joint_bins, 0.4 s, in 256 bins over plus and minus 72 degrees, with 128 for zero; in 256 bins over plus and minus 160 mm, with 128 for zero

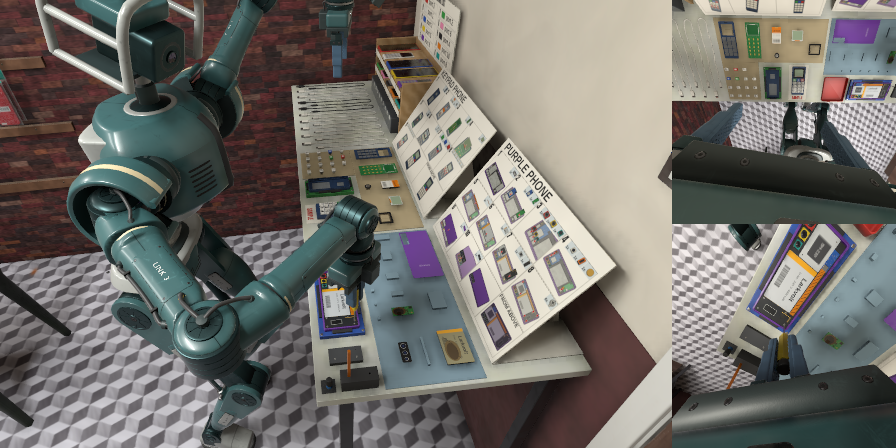R joints 82 47 -80 105 -94 96 87, 453 -201 102, 0 0 -100, 50 87 0, 13. L joints 155 45 -123 93 -47 106 -139, 381 263 401, 0 0 -100, 0 -100 0, 110. Torso joints 388. Base. Camera 488 -760 776, -9 75 -65, 99 11 -2

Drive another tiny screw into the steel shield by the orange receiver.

127 128 128 128 127 127 127 0 128 128 128 128 128 128 128 255 128 128 128 128
